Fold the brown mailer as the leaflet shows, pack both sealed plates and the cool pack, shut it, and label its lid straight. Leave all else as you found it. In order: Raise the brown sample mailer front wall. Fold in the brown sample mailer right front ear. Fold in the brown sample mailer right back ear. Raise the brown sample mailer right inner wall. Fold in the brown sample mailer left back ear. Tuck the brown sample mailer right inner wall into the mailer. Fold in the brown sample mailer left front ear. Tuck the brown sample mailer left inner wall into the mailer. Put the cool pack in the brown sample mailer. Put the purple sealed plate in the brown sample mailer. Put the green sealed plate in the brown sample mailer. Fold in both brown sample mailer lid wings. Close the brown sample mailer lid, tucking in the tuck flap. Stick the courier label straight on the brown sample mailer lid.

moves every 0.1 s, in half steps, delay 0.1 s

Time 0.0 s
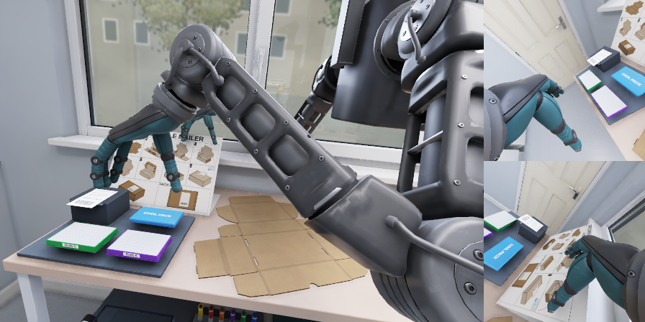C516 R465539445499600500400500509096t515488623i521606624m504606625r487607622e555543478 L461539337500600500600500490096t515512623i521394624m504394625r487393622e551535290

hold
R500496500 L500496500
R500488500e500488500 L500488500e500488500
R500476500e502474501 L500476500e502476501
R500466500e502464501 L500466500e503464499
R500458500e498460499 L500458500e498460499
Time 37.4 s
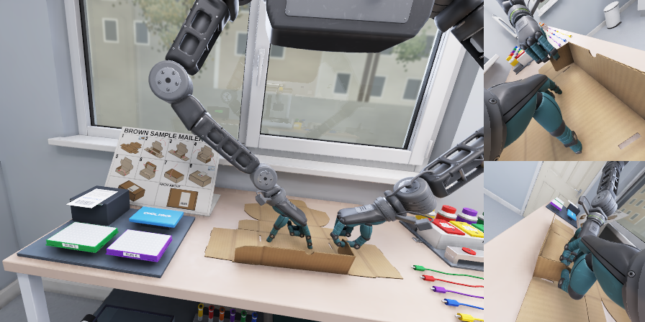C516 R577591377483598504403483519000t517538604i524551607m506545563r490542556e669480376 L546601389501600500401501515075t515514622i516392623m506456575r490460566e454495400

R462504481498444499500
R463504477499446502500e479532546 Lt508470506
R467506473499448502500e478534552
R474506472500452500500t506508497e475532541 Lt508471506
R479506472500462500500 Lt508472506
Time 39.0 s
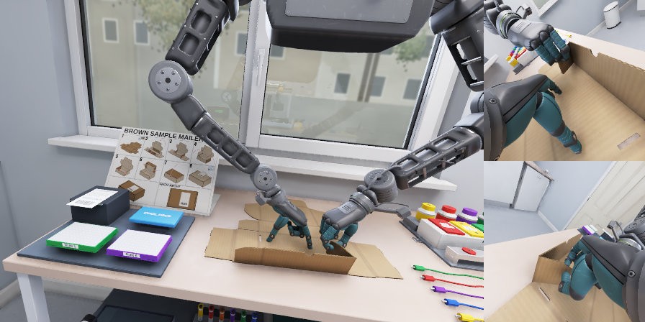C516 R570592374484599496406483472003t515532605i519557608m506545563r489543556e665486386 L546601389501600500401501515075t514514622i515392623m506456575r490460566e454495400

R526462507500522500500t500486504i498516499m500498508r500499505
R518456508500512500500t501495501i499507500m500500506r501499505
R520470518500506500500t502502497m500501504 Lt509470506
R521488528500504500500t501502497r501499503 Lt509471506
R519502527500504500500 Lt509472506
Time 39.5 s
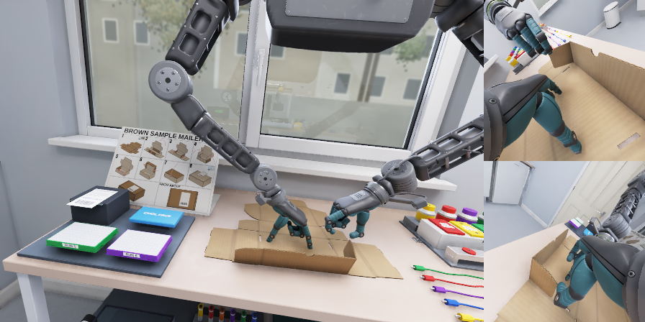C516 R577583378483599498402483488031t515515608i516578608m506543573r490541564e672478380 L546601389501600500401501515075t514514622i515392623m506456575r490460566e454495401

R518508521499504497500m500500501r500500501
R517508519499504497500e507500524 Li505516505
R515508518e508502532
R516510520500504500500 Lt510473506
R515510515
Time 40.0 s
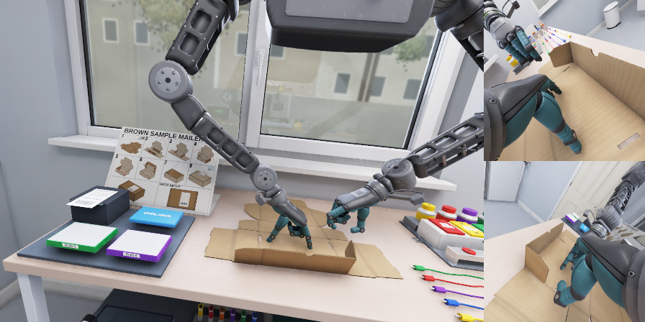C516 R581585385484599499402484492030t516516607i516578608m506544574r490541566e675477386 L546601389501600500401501515075t514514622i515392623m506456575r490460566e454495400

R515510518500502500500
R514510519501502498500
R514508517498504499500
R515508515498504499500e503500552
R514510519e500502569 Lt510472505
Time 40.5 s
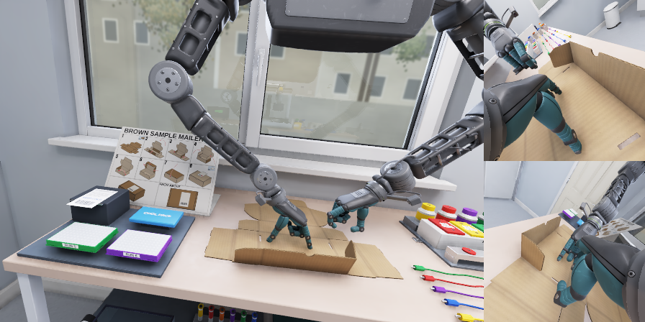C516 R584587390484599499401484495030t516516607i516578608m506544574r490541566e676478395 L546601389501600500401501515075t514514622i515393623m506456575r490460566e454495401

R516510516500502500500e500500571
R519510520501504498500e497498558
R518508517e497498542
R514510517498502499500e497500535
R515510518500504500500e497500530
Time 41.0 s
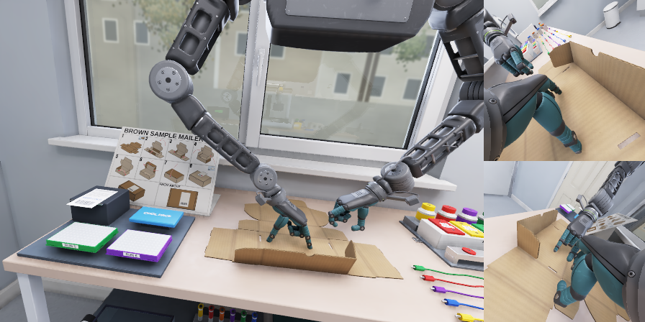C516 R588590396485599500401485498030t516516607i516578608m506544574r490541566e676477411 L546601389501600501401501516075t515514622i515392623m506456575r490460566e454495401

R518508517e497496526 Lt510471505
R516508516498502499500e495496525
R515510518498504499500e495498525
R514510519
R515510518501502498500 Lt509473506
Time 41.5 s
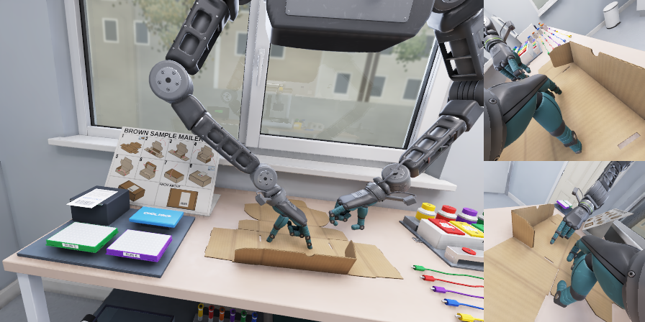C516 R591592402485599500401485501030t516516607i516578608m506544574r490541566e675477418 L546601389501600500401500516075t515514622i515392623m506456575r490460566e454495401

R516512520501504498500
R517520519 Lt509475505
R516528520498504499500
R512538511
R506540501e472524509 Li505516504
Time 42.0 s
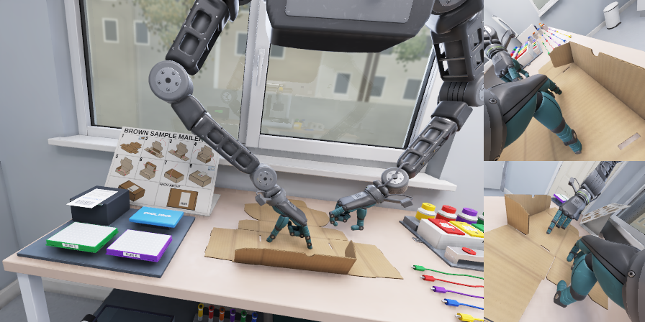C516 R595597409486599501401486504030t516516607i516578608m506544574r490541566e672477425 L546601389501600500401501516075t515515622i515393623m506456575r490460566e454495401

R503524499 Lt509474505
hold
Lt510473506
R503500495
Lt509474506
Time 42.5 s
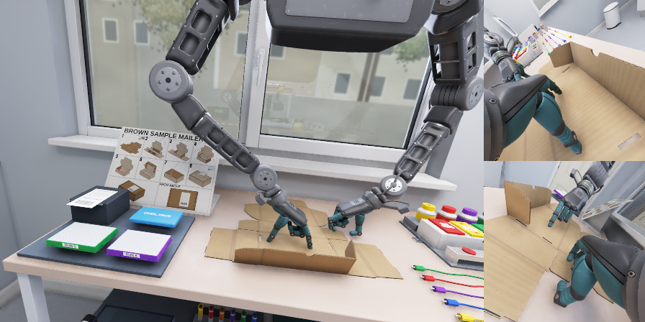C516 R596602410486599500401486505030t516516607i516578608m506544574r490541566e668480426 L546601389501600500401501516075t515515622i515393623m506456575r490460566e454495401

hold
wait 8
Lt510473505
hold
hold
R500502496
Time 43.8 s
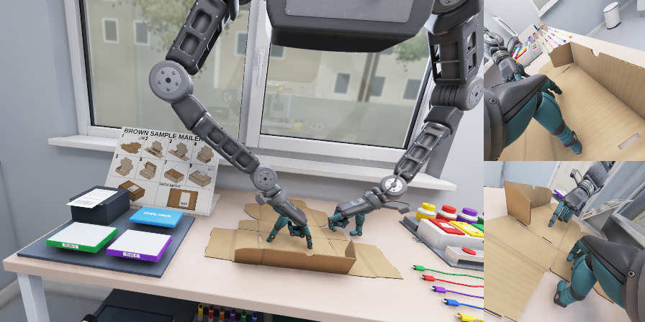C516 R596602410486599500401486505030t516516607i516578608m506544574r490541566e668480426 L546601389501600500401501516075t515515622i515393623m506456575r490460566e454495401

hold
R498504495 Lt509472505
R499504497 Li505516505
R499502497
R499502497 Lt509471506
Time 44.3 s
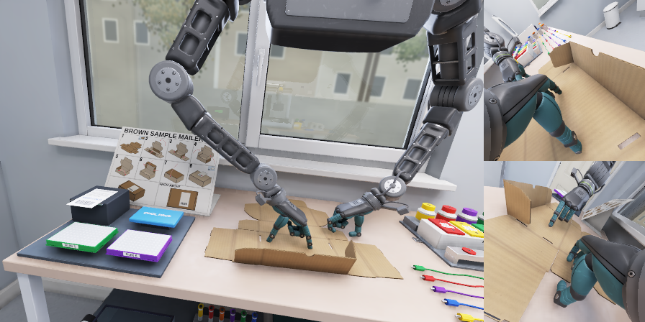C516 R595603409486599500401486505030t516516607i516578608m506544574r490541566e667481426 L546601389501600500401501516075t515514622i515392623m506456575r490460566e454495401

hold
R497504496 Lt509472506
R495504497 Lt509473505
R490504497
R490502497
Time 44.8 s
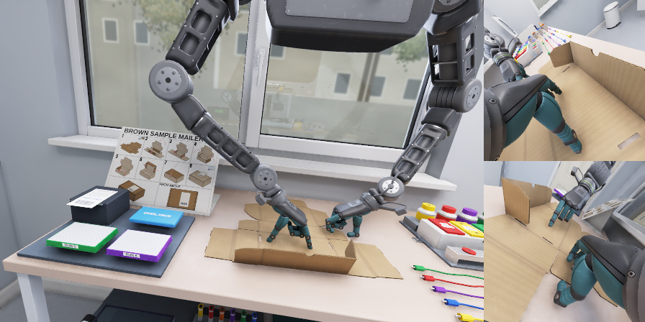C516 R594604410486599500401486505030t516516607i516578608m506544574r490541566e666482426 L546601389501600500401501515075t515514622i515393623m506456575r490460566e454495401

R490502497
R489502496
R490502497
R491502495t501500500 Lt509473505
Lt509474505
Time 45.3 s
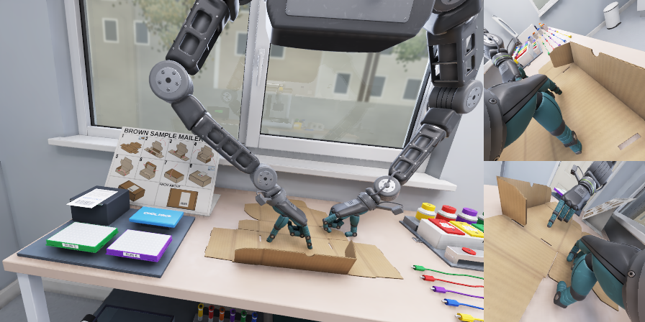C516 R592604410487599500401487505031t516515607i516578608m506544574r490541566e666483425 L546601389501600500401501515075t515515622i515393623m506456575r490460566e454495401

hold
Lt509475506
R494502494501500503500t501502500
Lt509476506
hold
Rt501503499
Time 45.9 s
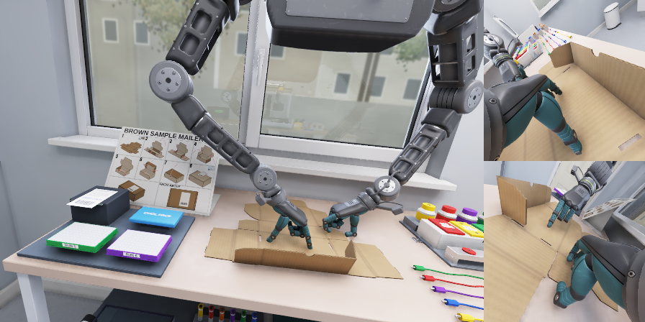C516 R592604410487599501401487504031t516515607i516578608m506544574r490541566e666483425 L546601389502600500401502515075t515515622i515394623m506456575r490460566e454495401

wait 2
R491502495 Lt509475506
R490500497
R489492496
R489482496t500503499
R486472497 Lt509474505
R481466496 Lt508474505
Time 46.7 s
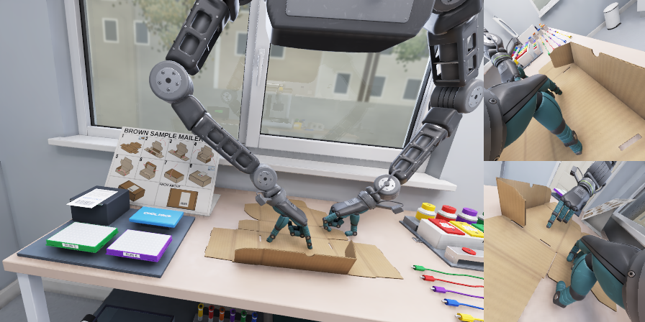C516 R592602410487599501401487504031t517515608i516578608m506544574r490541566e667482424 L546601389502600500401501516075t515515622i515394624m506456575r490460566e454495401

R471460495t499504498 Lt508473506
R459456495
R452462496e517506404 Lt508472506
R454472497t499505498e503514392 Lt508471506
R455482498e491516413 Lt508470506
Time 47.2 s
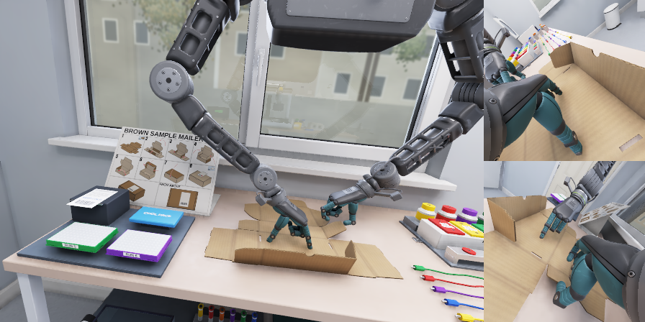C516 R588592410487599501401487504031t517515607i516578608m506544574r490541566e674479410 L546601389502600500401502516075t515516622i515395624m506456575r490460566e454495401

R448490499e477522439
R436502501e464532457 Lt508469506
R425512504e452542475 Li504514504
R421524506t499498501e446548490
R433534509t498492503e446546507 Lt508468506
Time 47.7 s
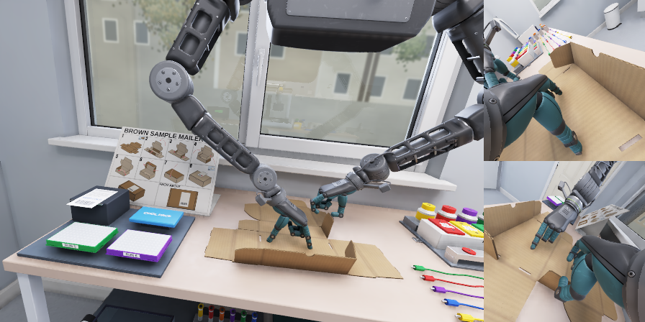C516 R576588411487599501401487505020t516526603i516578608m506544574r490541566e669483390 L546601389502600500401502515075t515515622i515394624m506456575r490460566e454495401

R438526509t499494502e449540508 Lt509469506
R451528505t499496501e454532509
R462534499t500497501e457528515
R477528496t500498500e469518515 Lt509471505
R490514497e485508506
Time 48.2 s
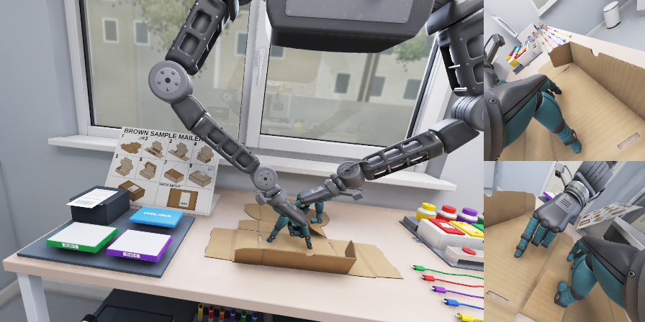C516 R561597413486599501401486504030t515516607i516578608m506544574r490541566e656494392 L546601389501600500401500515074t514514622i515393623m506456575r490460566e454495400

Re497502501
Rt501500500
Li505516504
R514488496
R531470494
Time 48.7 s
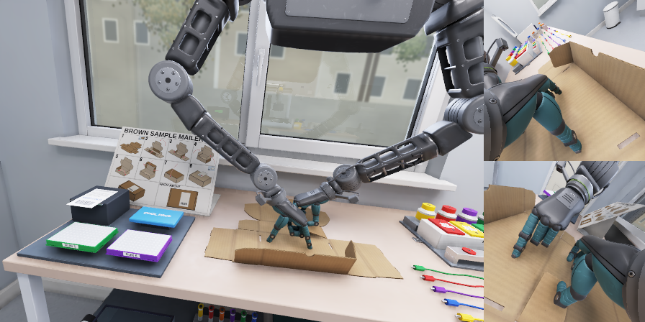C516 R560598413486599501401486504031t516515607i516578608m506544574r490541566e654495393 L546601389500600500401500515074t515513623i515392623m506456575r490460566e454495400

R550464493 Lt510472505
R561468493e555462503
R560462495t500501500e557458504 Lt510473505
R551448494e554456493
R544448488e546456487 Lt509474505
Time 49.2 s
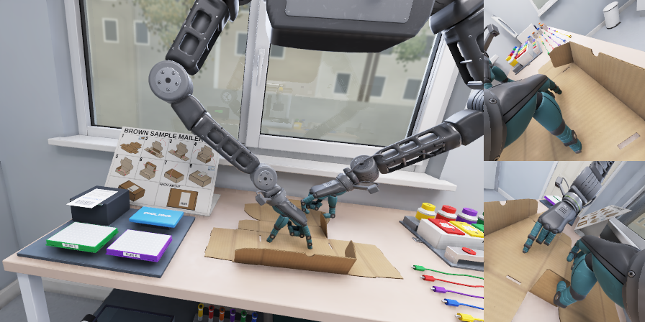C516 R573588413486599501401486504030t516515607i516578608m506544574r490541566e666487391 L546601389501600500401501516074t515514622i515392623m506456575r490460566e454495401

R543460476e541456488 Lt509475505
R546484466500502500500e535462499
R553506459e530470512 Lt509476505
R551518458e524476527
R546518464e519482540
